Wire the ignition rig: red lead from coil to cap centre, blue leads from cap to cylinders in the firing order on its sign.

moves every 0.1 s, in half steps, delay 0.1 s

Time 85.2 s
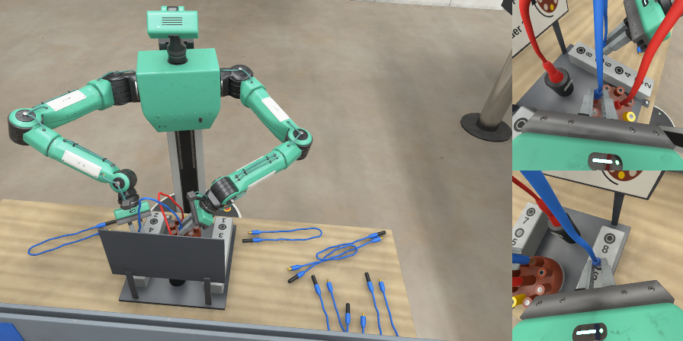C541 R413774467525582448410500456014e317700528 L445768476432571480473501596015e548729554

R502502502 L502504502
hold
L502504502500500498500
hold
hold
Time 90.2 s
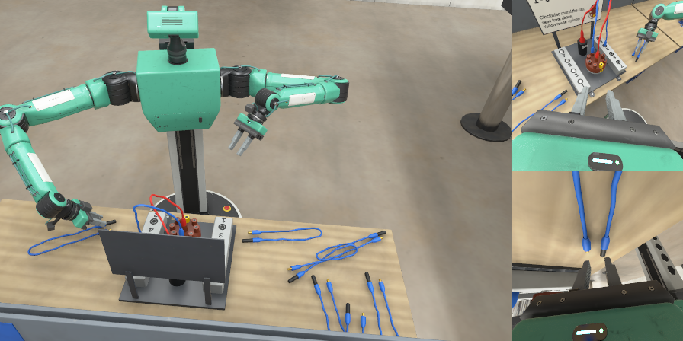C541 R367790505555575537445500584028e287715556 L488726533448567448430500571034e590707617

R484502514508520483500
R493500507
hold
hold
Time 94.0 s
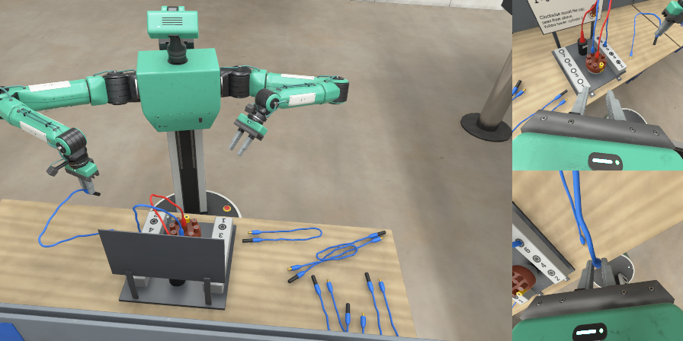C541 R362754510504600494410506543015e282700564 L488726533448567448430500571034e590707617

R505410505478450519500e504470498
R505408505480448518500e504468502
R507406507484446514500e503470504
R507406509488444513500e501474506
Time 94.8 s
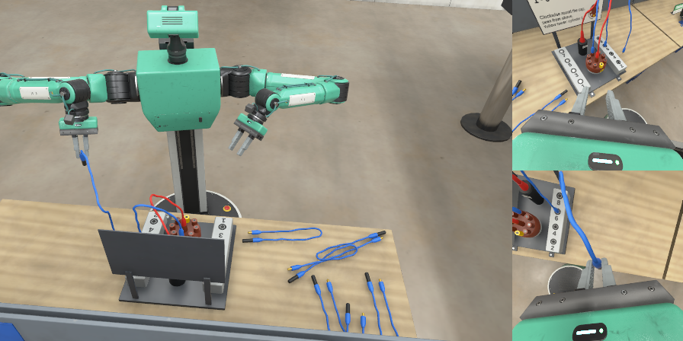C541 R365713512502594467408489461015e283688565 L488726533448567448430500571034e590707617

R527410513504448498500e518466488
R537416514506450499500e524460481
R546420518508456499500
R556426517508462497500
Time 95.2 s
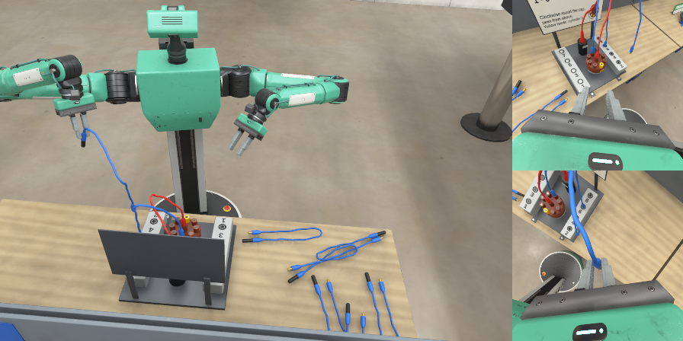C541 R371695515514596474430491430015e288681562 L488726533448567448430501571034e590707617

R567434516509470495500
R575440515509476495500
R583448516508482497500e561448459
R593454515506486497500e567446462
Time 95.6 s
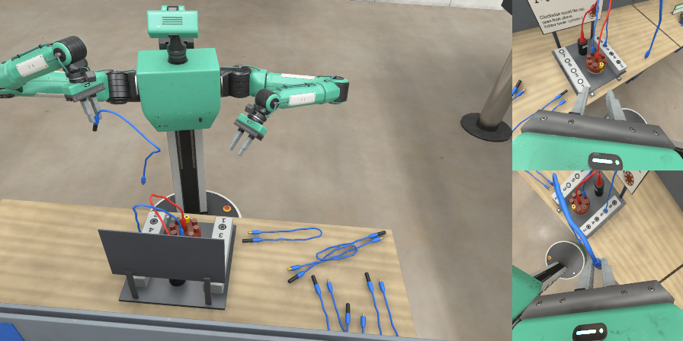C541 R383682517520596483444497417015e296674555 L488726533448567448430500571034e590707617

R597460514502492496500e571450464
R595466511500496498500e573454466
R587472511e570458472
R575478509e563466477
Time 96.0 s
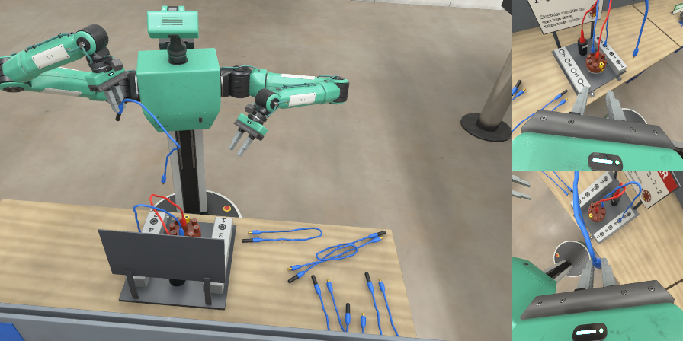C541 R403674520522597487450500413015e311662547 L489726533448567448430500571034e590707617

R564482508e555472480
R554484506e548478484
R543486507e540482489
R534488506
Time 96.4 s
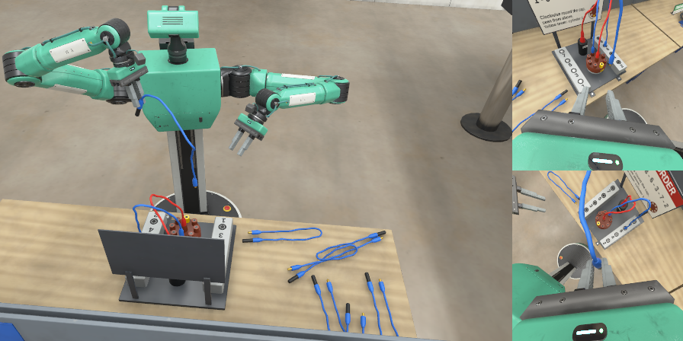C541 R418670521522597487450500413015e323655543 L489726533448567448430500571034e590707617

R522490505
R510494503
R502498502
hold
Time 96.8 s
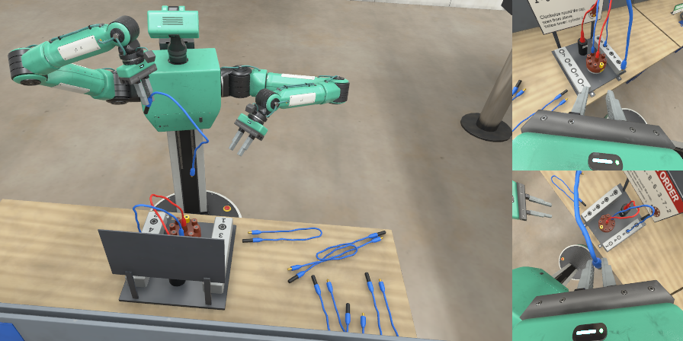C541 R424668521522597487450500413015e328653542 L489726533448567448430500571034e590707617

R498498504
hold
hold
hold
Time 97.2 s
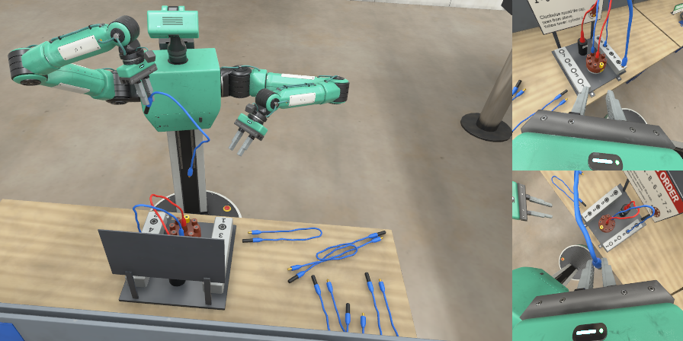C541 R424668521522597487450500413015e328653542 L489726533448567448430500571034e590707617

hold
hold
R494500501
hold
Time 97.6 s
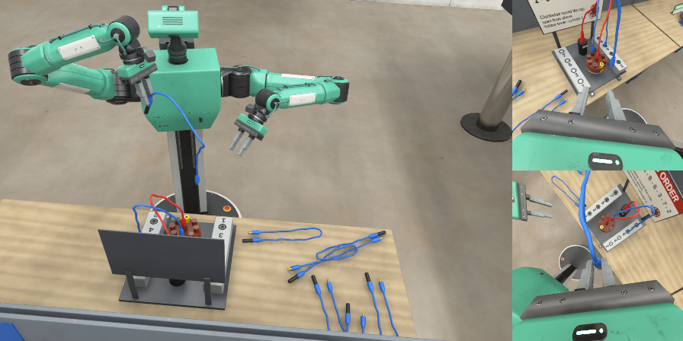C541 R424668521522597487450500413015e328653542 L489726533448567448430500571034e590707617

hold
hold
hold
hold
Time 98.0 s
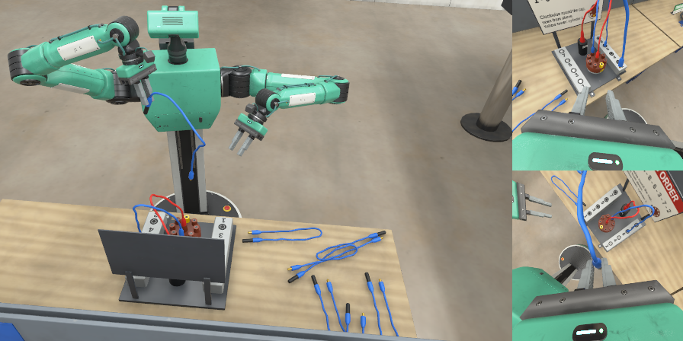C541 R423669521522597487450500413015e328653542 L489726533448567448430500571034e590707617

hold
hold
hold
hold
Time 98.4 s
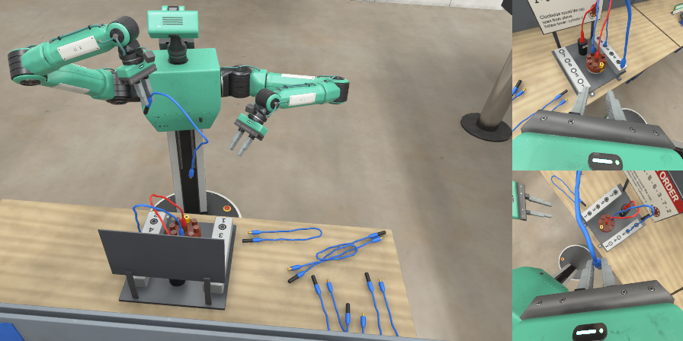C541 R423669521522597487450500413015e328653542 L489726533448567448430500571034e590707617

hold
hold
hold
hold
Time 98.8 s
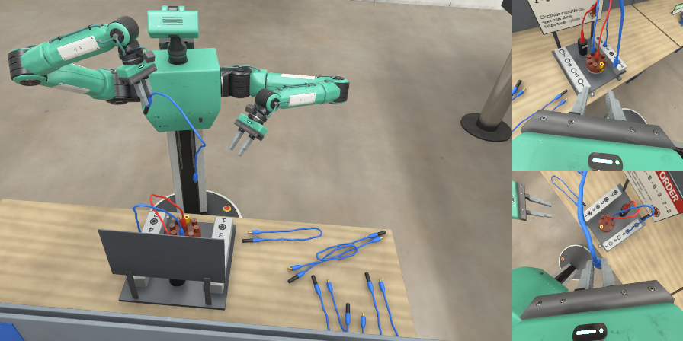C541 R423669521522597487450500413015e328653542 L489726533448567448430500571034e590707617

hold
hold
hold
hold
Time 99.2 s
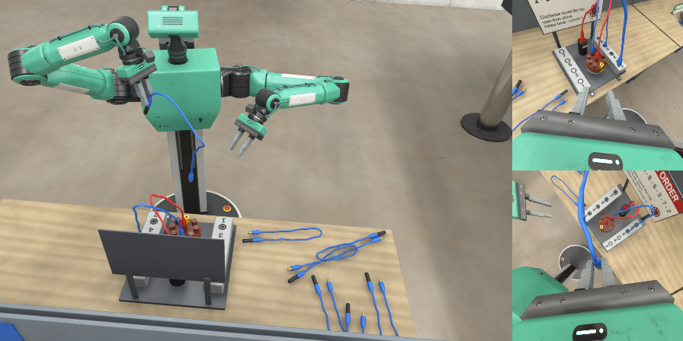C541 R423669521522597487450500413015e328653542 L489726533448567448430500571034e590707617

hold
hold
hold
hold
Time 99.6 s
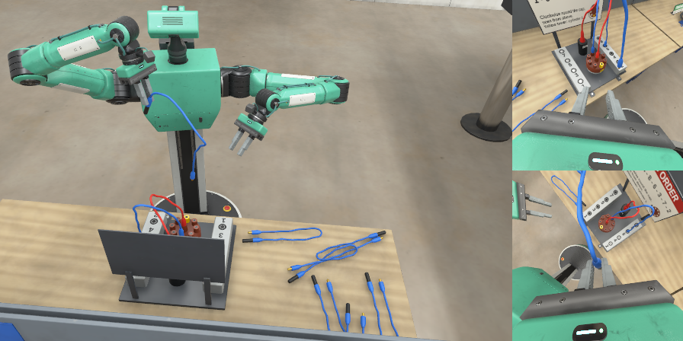C541 R423669521522597487450500413015e328653542 L489726533448567448430500571034e590707617

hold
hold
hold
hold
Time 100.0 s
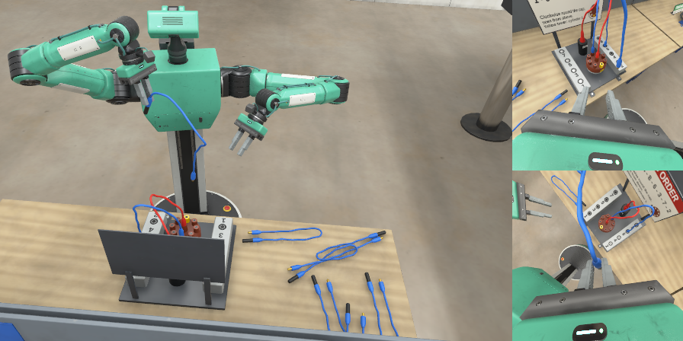C541 R423669521522597487450500413015e328653542 L489726533448567448430500571034e590707617

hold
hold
L480510496502506504500
L459522489505514507500
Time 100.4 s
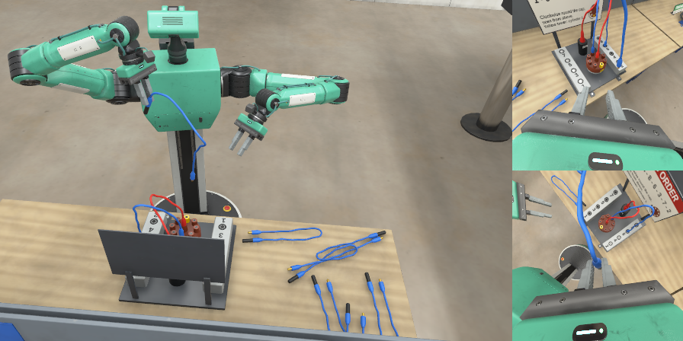C541 R423669521522597487450500413015e328653542 L488726533447567448430500571034e590708616

L434538482511524509500
L418546476512530514500
L410552475514532516500
L412550477514530514500e463528405
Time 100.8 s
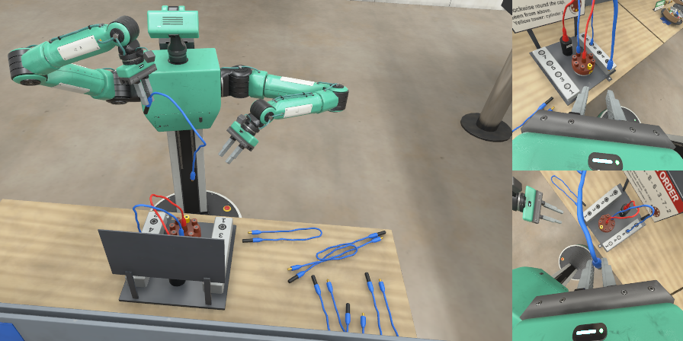C541 R423669521522597487450500413015e328653542 L474735529434566464444489582034e585713599

L427538483511524511500
L449526490507518509500
L474512497503510504500
L492502501
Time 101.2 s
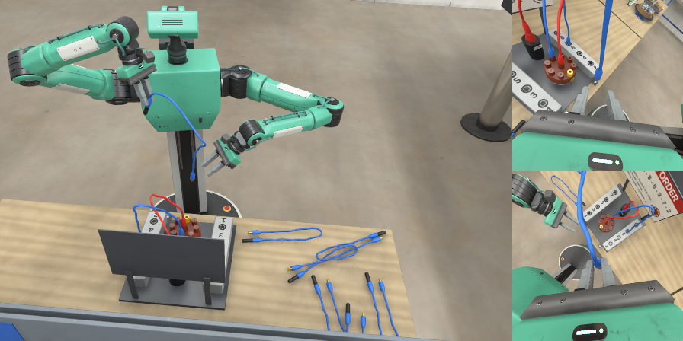C541 R423669521522597487450500413015e328653542 L461743525424563481460479589034e579717587

L498498502500500500500
hold
hold
L500498502
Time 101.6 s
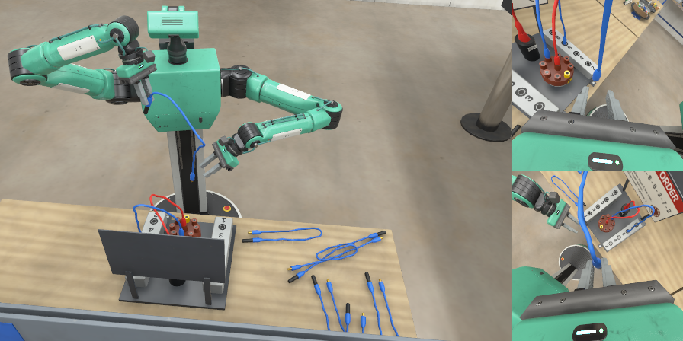C541 R423669521522597487450500413015e328653542 L461743525424562481460478589034e579717587

hold
hold
hold
L492500499
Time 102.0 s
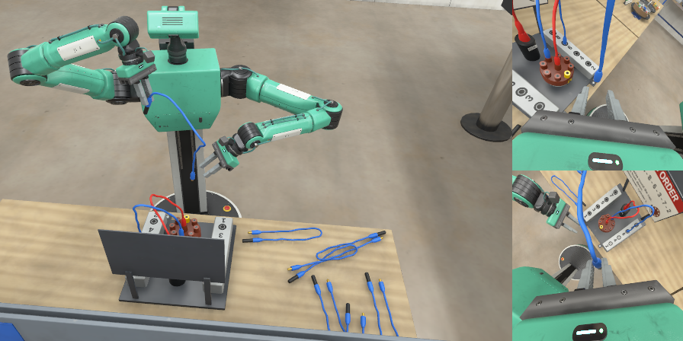C541 R423669521522597487450500413015e328653542 L461743525424563481460478589034e579717587

L486500496500500498500
L479502491
L473504487498500496500
L471504486498502496500
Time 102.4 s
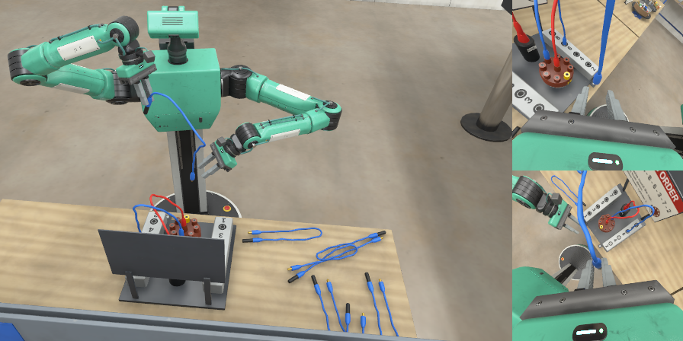C541 R423669521522597487450500413015e328653542 L459743524425563481460478589034e578717584

L471502488
L477502491500500498500
L483502494
L490500497500500498500
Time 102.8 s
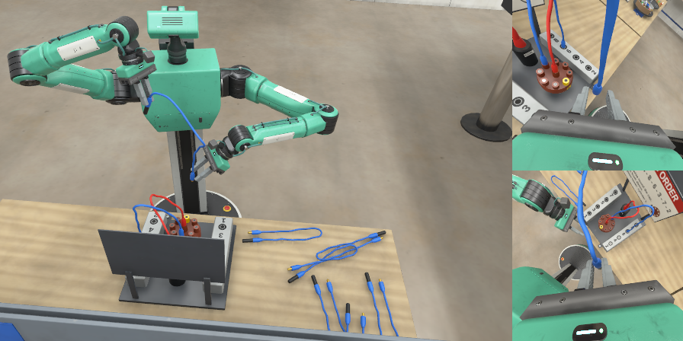C541 R423669521522597487450500413015e328653542 L453744521426565482460480589034e574717578

hold
L500498502
hold
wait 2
L500498502498500500466
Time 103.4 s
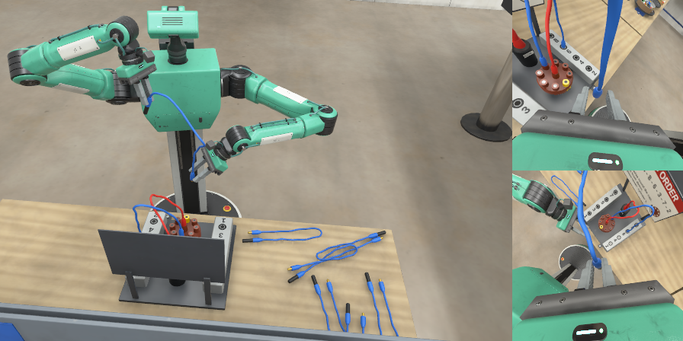C541 R423669521522597487450500413015e328653542 L452745520427565482460480589034e573717576

hold
hold
L498500504
hold
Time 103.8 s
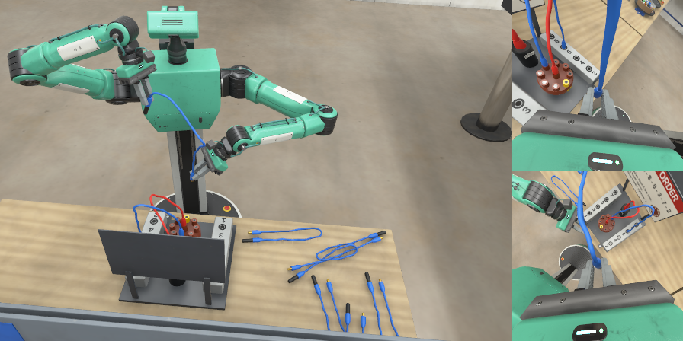C541 R423669521522597487450500413015e328653542 L452745520427565481460481590015e573717577

hold
hold
R485518504498504498500 L511498477498490498500
R471544505497506496500 L522502450497478496500e497488496
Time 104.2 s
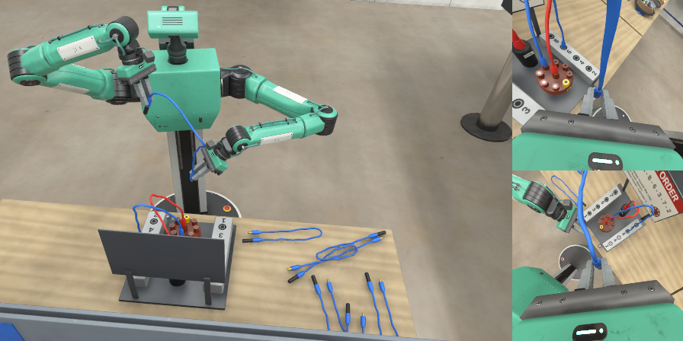C541 R422670521522596486449500414015e326654543 L453745519427566479458481589015e573717576

R453572504497510492500 L529514423495464491500e495482491
R439592503497512492500e420558515 L531526407492452487500
R433602504495514491500e413566522 L527544413490446485500
R433600504493514491500e416566526 L515556429490444485500e469516460
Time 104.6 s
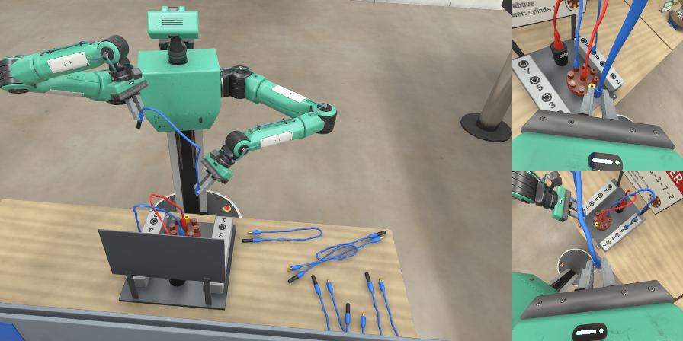C541 R411688521527595481442500418015e310665546 L459750501443569456432489572015e570713573

R438602497493514491500e424572529 L499566439492446487500
R446602483493514491500e434572528 L489560438493450487500
R456598461493514493500e451564520 L482546435495464489500
R467592438493514493500 L475530437497478494500
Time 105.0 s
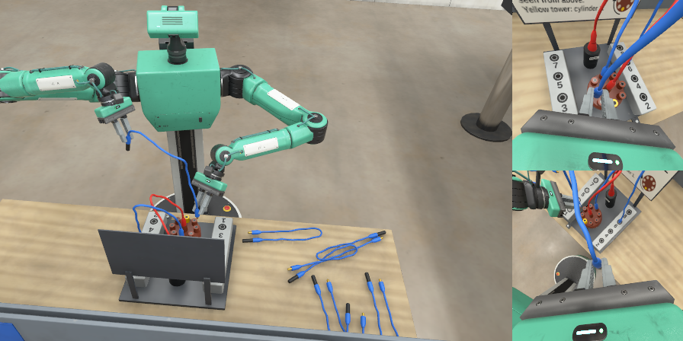C541 R401708519530592474435500424015e298677551 L457762489465571439412498548015e563718565

R477586423493514493500 L480514449498488498500
R484582413491516493500 L486506464
R486578412491516493500 L494500483500498500500
R488578412491516493500e502534486
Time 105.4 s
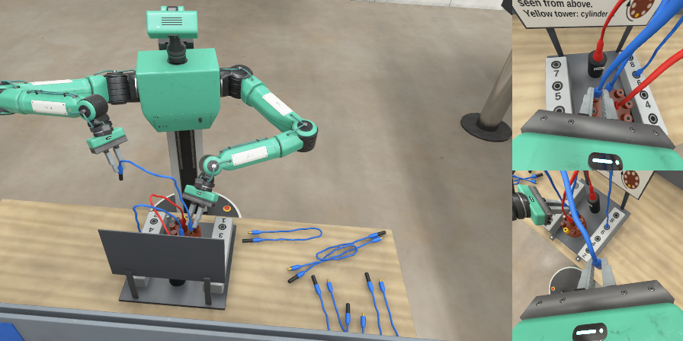C541 R396726502531589467427500431015e293688552 L453765479471571436409500541015e553721556

R487580410491516493500e504534484
R487578410489514493500e510532481
R491580408489514493500e515532476
R501580409489516493500
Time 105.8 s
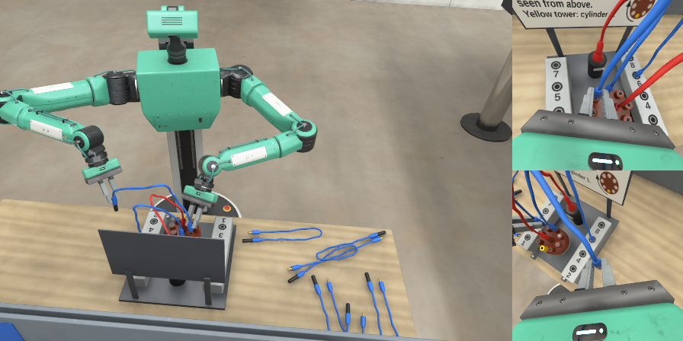C541 R392746480532584457420500441015e294697548 L453765479471571436409500541015e552721556

R524578416489518493500
R547576425489518493500
R566564435489516495500
R574552440489514495500e574524436
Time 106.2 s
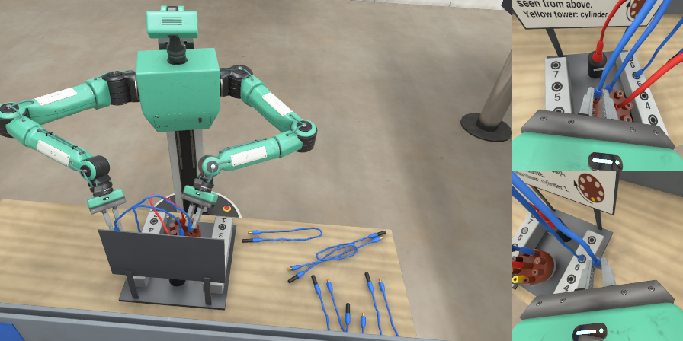C541 R400762463530580447413500451015e304704537 L453765479471571436409500541015e552721556

R567540442490510497500
R553530442494508497500
R538520452
R524510465
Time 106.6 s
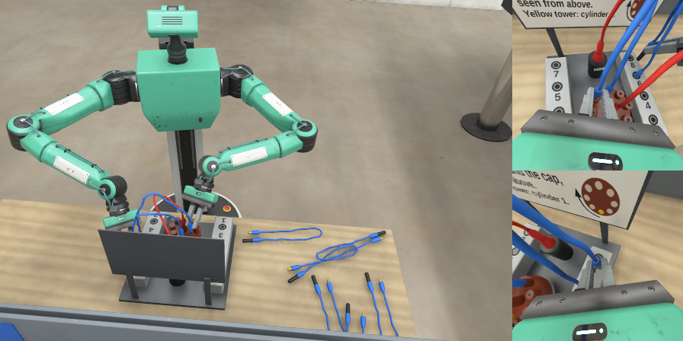C541 R410769453528577443410500456015e314707529 L453765479471571436409500541015e552721556

R512500481
R505496495498500500500
R502496502
hold
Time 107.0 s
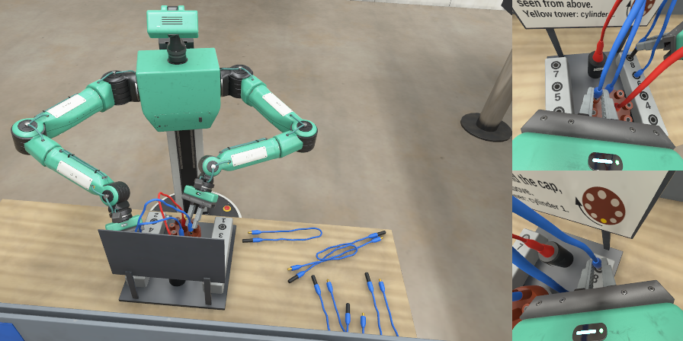C541 R412770449528576442410500456015e318709527 L453765479471571436409500541015e552721556

hold
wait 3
R504496502
hold
hold
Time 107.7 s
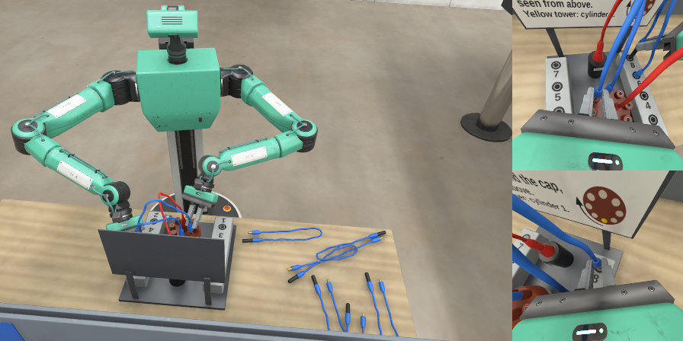C541 R412770449528576442410500456015e318709526 L453765479471571436409500541015e552721556

hold
hold
R500506502 L501504508498500500500
R500514502498500498500 L501510510498500502500
R502514500 L499510506498500502500
